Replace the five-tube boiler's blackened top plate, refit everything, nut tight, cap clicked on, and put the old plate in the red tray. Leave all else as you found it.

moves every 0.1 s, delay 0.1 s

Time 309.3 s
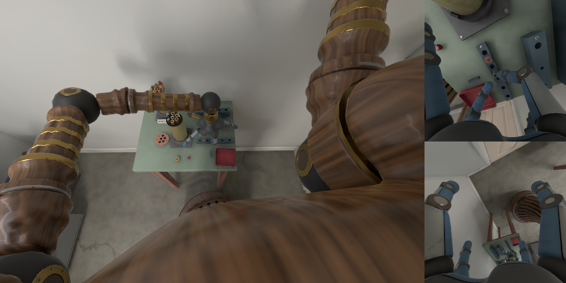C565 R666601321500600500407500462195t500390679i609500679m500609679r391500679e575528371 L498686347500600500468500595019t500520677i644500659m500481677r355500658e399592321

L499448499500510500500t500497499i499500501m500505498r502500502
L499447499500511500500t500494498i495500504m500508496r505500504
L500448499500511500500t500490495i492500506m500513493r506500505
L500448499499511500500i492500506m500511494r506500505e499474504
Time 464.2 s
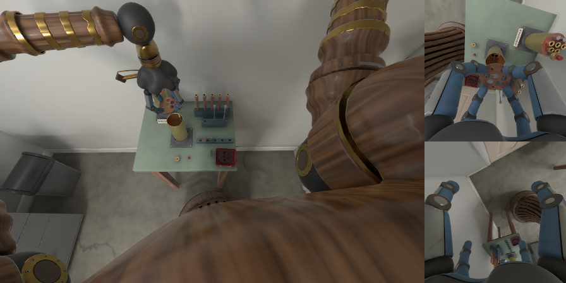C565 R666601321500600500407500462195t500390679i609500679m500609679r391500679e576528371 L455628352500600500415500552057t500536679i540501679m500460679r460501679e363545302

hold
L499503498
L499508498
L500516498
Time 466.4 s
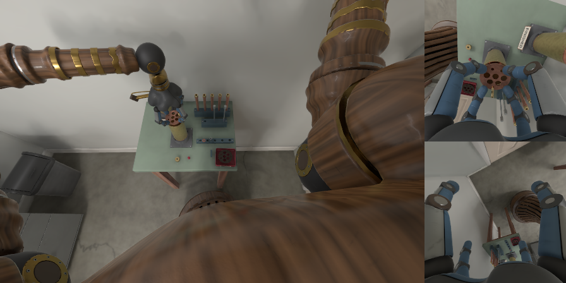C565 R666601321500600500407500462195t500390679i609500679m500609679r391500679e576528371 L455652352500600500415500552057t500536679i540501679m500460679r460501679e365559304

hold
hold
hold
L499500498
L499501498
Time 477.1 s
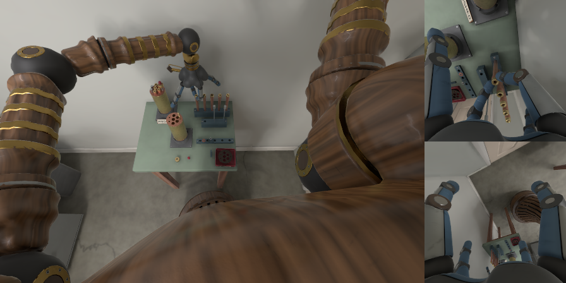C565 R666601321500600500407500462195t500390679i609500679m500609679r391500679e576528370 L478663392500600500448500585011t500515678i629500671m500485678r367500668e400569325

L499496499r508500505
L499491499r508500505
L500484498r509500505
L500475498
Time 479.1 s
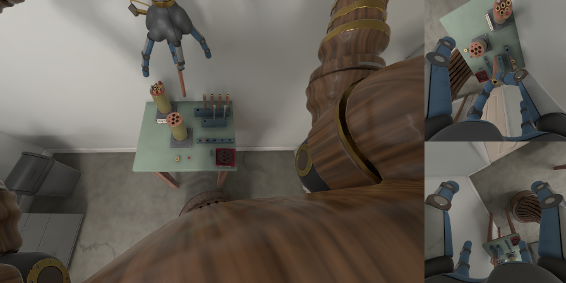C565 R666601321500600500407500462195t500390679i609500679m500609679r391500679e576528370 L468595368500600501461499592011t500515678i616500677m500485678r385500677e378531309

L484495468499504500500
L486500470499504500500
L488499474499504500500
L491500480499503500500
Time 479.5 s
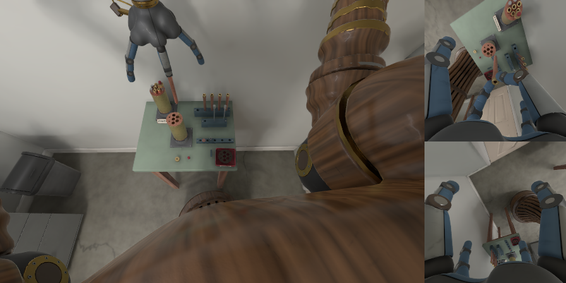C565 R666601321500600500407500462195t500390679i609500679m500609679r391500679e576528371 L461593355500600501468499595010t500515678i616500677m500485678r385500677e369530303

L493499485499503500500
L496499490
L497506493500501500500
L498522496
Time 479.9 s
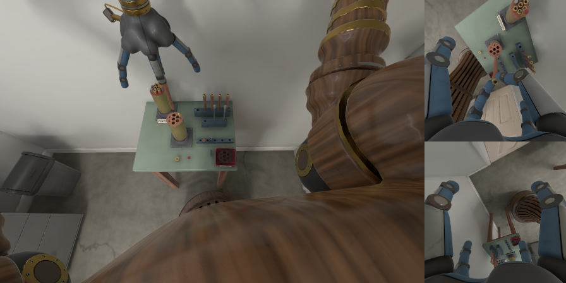C565 R666601321500600500407500462195t500390679i609500679m500609679r391500679e576528371 L459594350500600500471500596010t500515678i616500677m500485678r385500677e366531300

L499532497
L499530498
L499520498
L500508498
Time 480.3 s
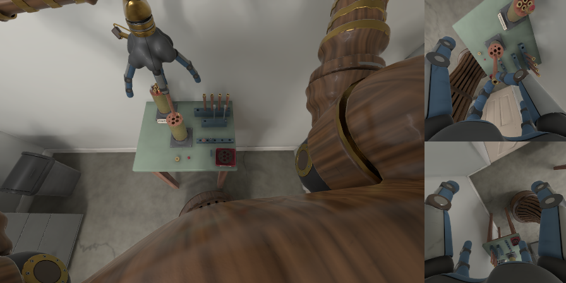C565 R666601321500600500407500462195t500390679i609500679m500609679r391500679e576528371 L459607349500600500471500596010t500515678i616500677m500485678r385500677e366537301

L500500498500500500500
hold
hold
hold
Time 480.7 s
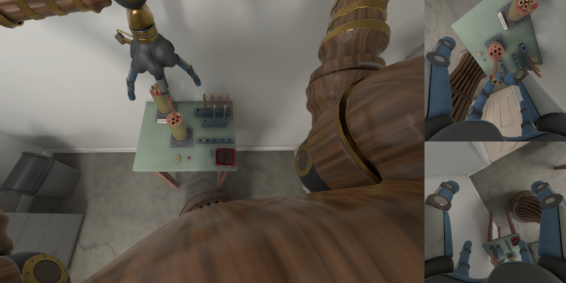C565 R666601321500600500407500462195t500390679i609500679m500609679r391500679e576528371 L459607349500600500472500596010t500515678i616500677m500485678r385500677e366537302

hold
hold
L499500499
hold
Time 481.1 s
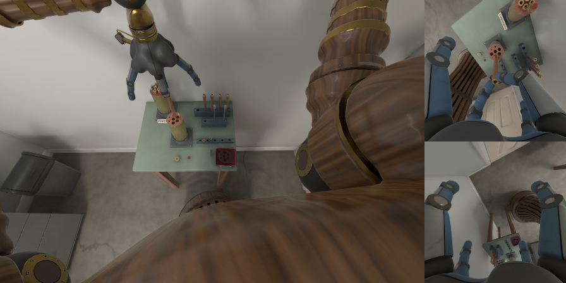C565 R666601321500600500407500462195t500390679i609500679m500609679r391500679e576528371 L459607350500600500471500596010t500515678i616500677m500485678r385500677e366537302

L499499498
hold
hold
hold
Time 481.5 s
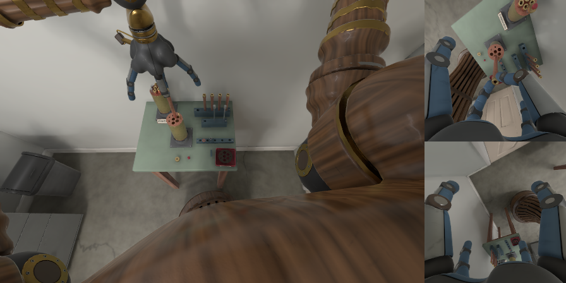C565 R666601321500600500407500462195t500390679i609500679m500609679r391500679e576528371 L459607350500600500471500596010t500515678i616500677m500485678r385500677e365537302

hold
hold
L499500499
L499501499
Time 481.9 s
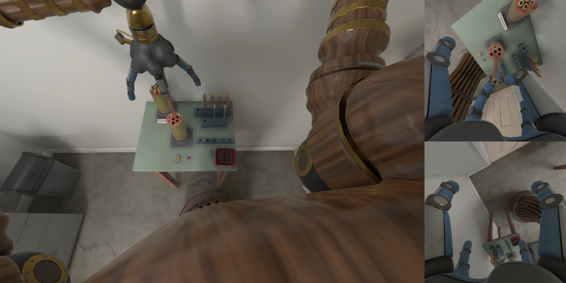C565 R666601321500600500407500462195t500390679i609500679m500609679r391500679e576528371 L458608350500600500471500596010t500515678i616500677m500485678r385500677e365537302

L500502499
L500504498499500500500
L500505499
L500506499499500499500m502524485
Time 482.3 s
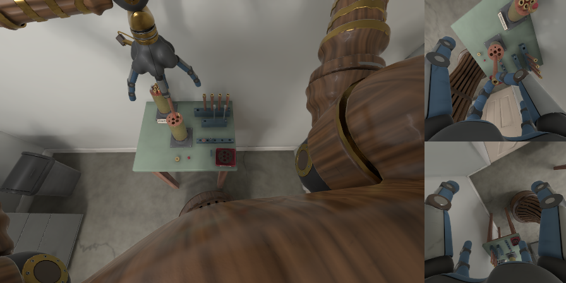C565 R666601321500600500407500462195t500390679i609500679m500609679r391500679e576528371 L459609350500600499471501596010t500515678i616500677m500485678r385500677e366539302

L500505499499500499500
L499504499
L500503498e502508504
L500502498499500500500e502508504
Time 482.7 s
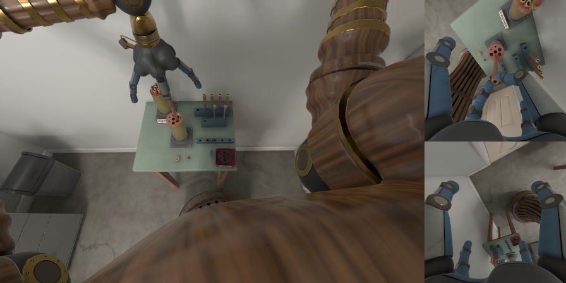C565 R666601321500600500407500462195t500390679i609500679m500609679r391500679e576528371 L459612350501600498471503596010t500515678i616500677m501485678r385500677e366541303

Le501503502
hold
hold
hold
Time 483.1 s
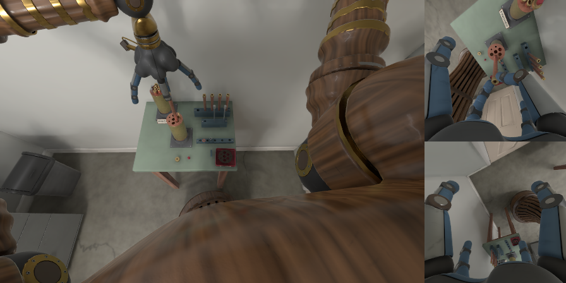C565 R666601321500600500407500462195t500390679i609500679m500609679r391500679e576528371 L459613350501600497471504596010t500515678i616500677m501485678r385500677e366542303

hold
Lm499524485
hold
hold
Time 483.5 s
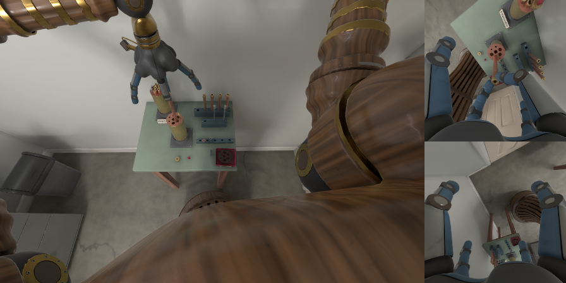C565 R666601321500600500407500462195t500390679i609500679m500609679r391500679e576528371 L459613350501600497471503596010t500515678i616500677m500485678r385500677e366542303

hold
hold
hold
L500500498
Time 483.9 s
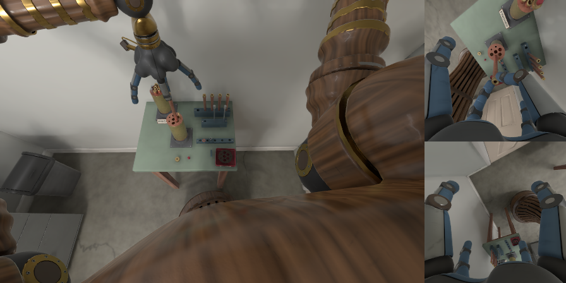C565 R666601321500600500407500462195t500390679i609500679m500609679r391500679e576528371 L459613350501600497471503596010t500515678i616500677m500485678r385500677e366542303

L500501498
L500502498
L500503498
L500503498
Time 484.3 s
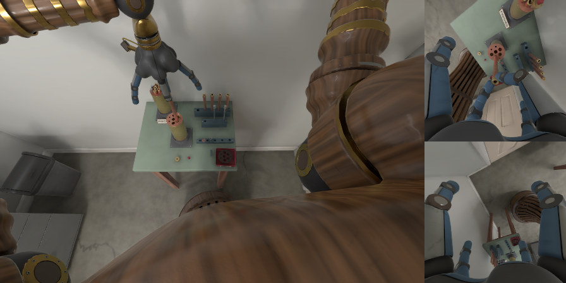C565 R666601321500600500407500462195t500390679i609500679m500609679r391500679e576528371 L459614350501600497471504596010t500515678i616500677m500485678r385500677e366542304

hold
L499500499
hold
hold
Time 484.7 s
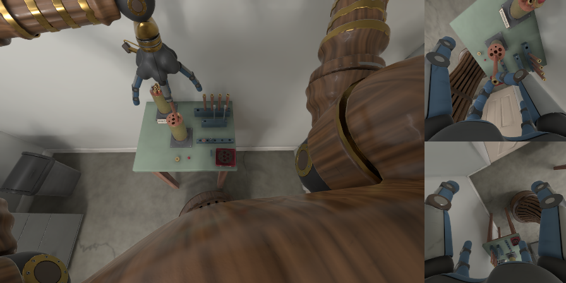C565 R666601321500600500407500462195t500390679i609500679m500609679r391500679e576528371 L459615350501600497471504596010t500515678i616500677m500485678r385500677e366543304

hold
L499503498501500499500
L497510498
L495518498500500498500
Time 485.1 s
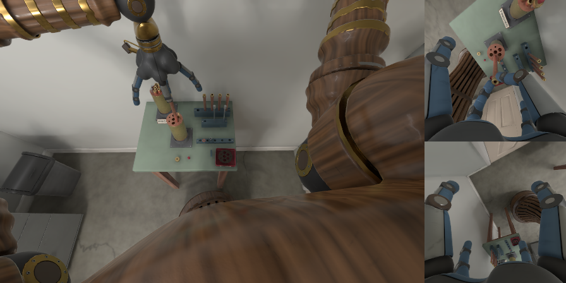C565 R666601321500600500407500462195t500390679i609500679m500609679r391500679e576528371 L459617350502600497471503596010t500515678i616500677m500485678r385500677e365544303

L496525498500500497500
L497534498
L499541498
L500544498
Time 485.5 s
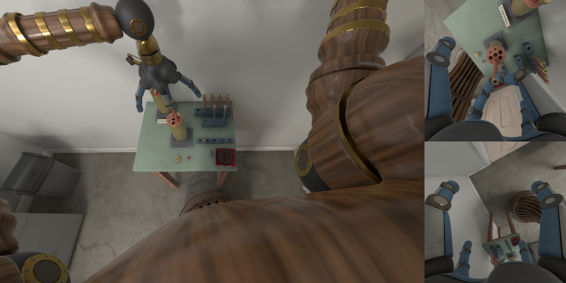C565 R666601321500600500407500462195t500390679i609500679m500609679r391500679e576528371 L458632350504600497472504596010t500515678i616500677m500485678r385500677e363553303

L500544498
L500537498
L500527498e503521502
L499517498e501515501
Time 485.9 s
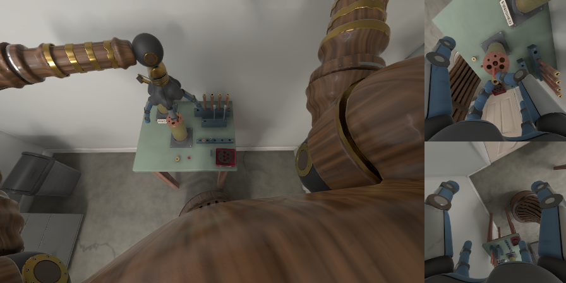C565 R666601321500600500407500462195t500390679i609500679m500609679r391500679e576528371 L458649350504600497472504596010t500515678i616500677m500485678r385500677e364563304

L499510498
L499507498
L500505499
hold
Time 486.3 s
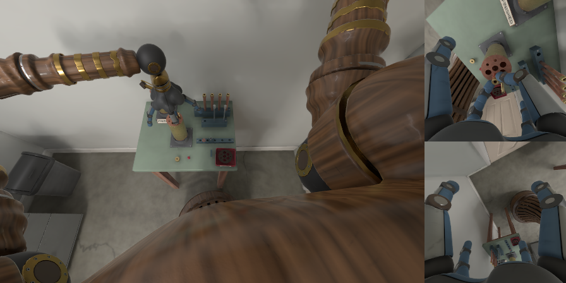C565 R666601321500600500407500462195t500390679i609500679m500609679r391500679e576528371 L458651350504600497472504596010t500515678i616500677m500485678r385500677e364565304

hold
L499504499
hold
L499502498
L499499498
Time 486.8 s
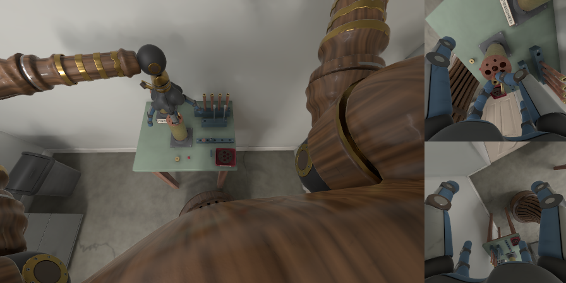C565 R666601322500600500407500462195t500390679i609500679m500609679r391500679e576528371 L458651350504600497472504596010t500514677i616500677m500485678r385500677e364565304

L499495498
L499495499
hold
Lm502524484
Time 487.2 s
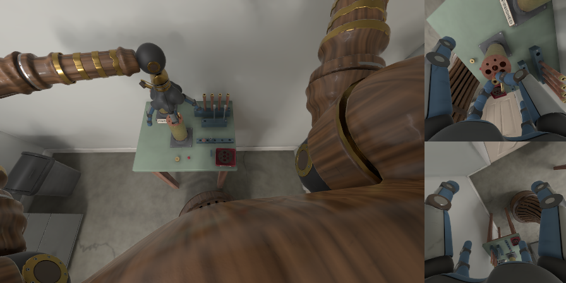C565 R666601321500600500407500462195t500390679i609500679m500609679r391500679e576528371 L458650350504600497472504596010t500514677i616500677m500485678r385500677e364564304

L499499498
L499501498
L499503499
L499503499
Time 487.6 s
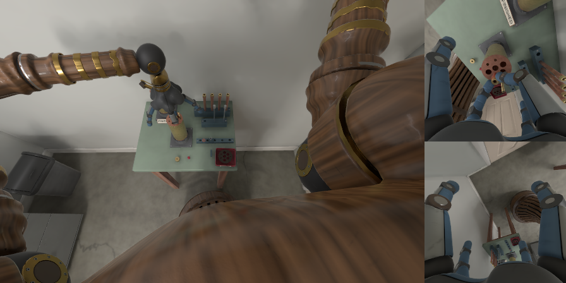C565 R666601321500600500407500462195t500390679i609500679m500609679r391500679e576528371 L458651350504600497472504596010t500514677i616500677m501485678r385500677e364564304

L499503499
hold
Lm499524485
hold
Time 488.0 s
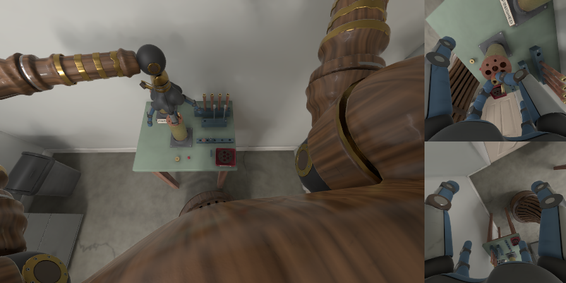C565 R666601322500600500407500462195t500390679i609500679m500609679r391500679e576528371 L458651350504600497472504596010t500514677i616500677m501485678r385500677e364565304

hold
L499499498
L499495498
L499495499500500499500
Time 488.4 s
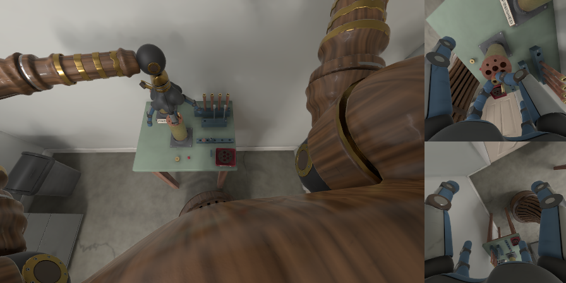C565 R666601321500600500407500462195t500390679i609500679m500609679r391500679e576528371 L458650350504600497472504596010t500514677i616500677m500485678r385500677e364564304

L498496498
L498499498
L499500498
L500501499
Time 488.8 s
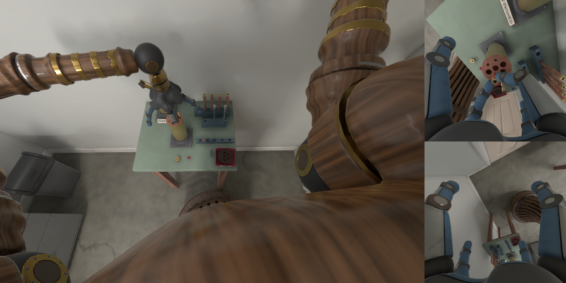C565 R666601321500600500407500462195t500390679i609500679m500609679r391500679e576528371 L458650350505600497472504596010t500514677i616500677m500485678r385500677e363564303

L500502499
L499503499
L499504498
hold
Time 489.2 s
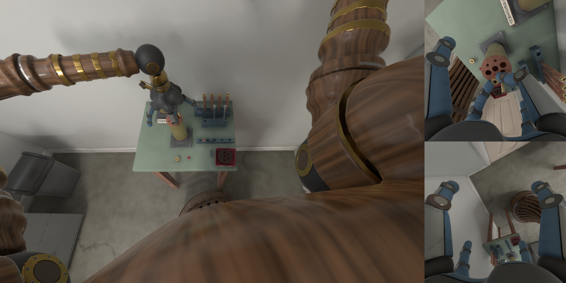C565 R666601321500600500407500462195t500390679i609500679m500609679r391500679e576528371 L458651350505600497472504596010t500514677i616500677m500485678r385500677e363565303

hold
hold
L499499499
L499495499
L500495499
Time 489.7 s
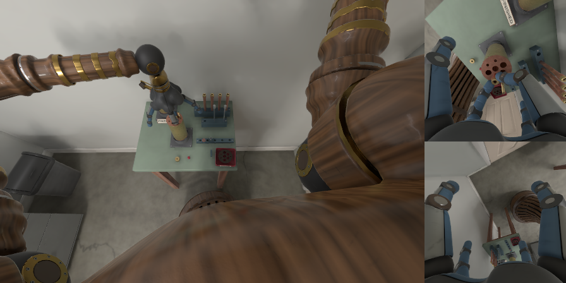C565 R666601322500600500407500462195t500390679i609500679m500609679r391500679e576528371 L458651350505600497472504596010t500514677i616500677m500485678r385500677e363564303

L501497499500500501500
hold
L501500499
L500501498
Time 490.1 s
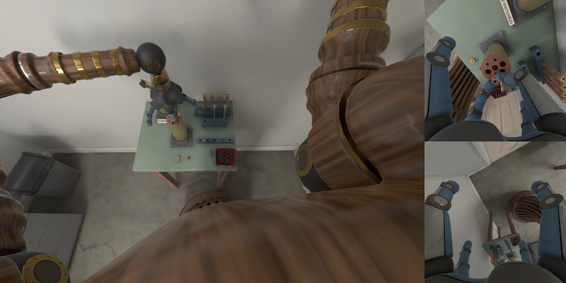C565 R666601321500600500407500462195t500390679i609500679m500609679r391500679e576528371 L458650350504600497472504596010t500514677i616500677m500485678r385500677e364564304

L499502498
L499503498
L500503499
L500501499
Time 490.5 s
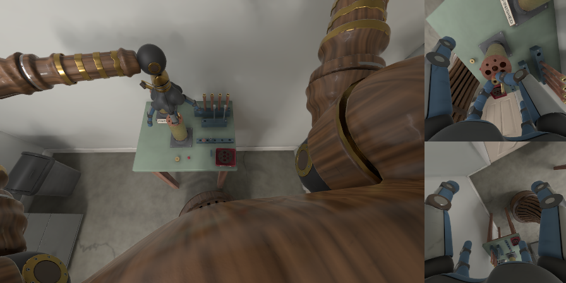C565 R666601321500600500407500462195t500390679i609500679m500609679r391500679e576528371 L458652350504600497472504596010t500514677i616500677m500485678r385500677e364565304

hold
hold
L500500498
L500502498
L500502498501500501500
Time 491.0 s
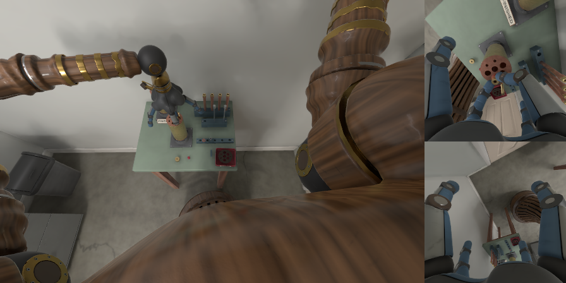C565 R666601321500600500407500462195t500390679i609500679m500609679r391500679e576528371 L459653350504600497472504596010t500514677i616500677m500485678r385500677e364565304

L500501498
hold
L500500498
hold
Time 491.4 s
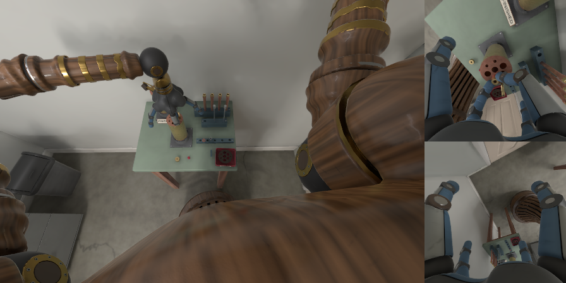C565 R666601321500600500407500462195t500390679i609500679m500609679r391500679e576528371 L459654350503600497472503596010t500514677i616500677m500485678r385500677e365565305

hold
Lt500488493m500519488
Lt500496498m500507497
Lt500501500m500499500
Lt500501500m500499500
Lt500502499m500498499
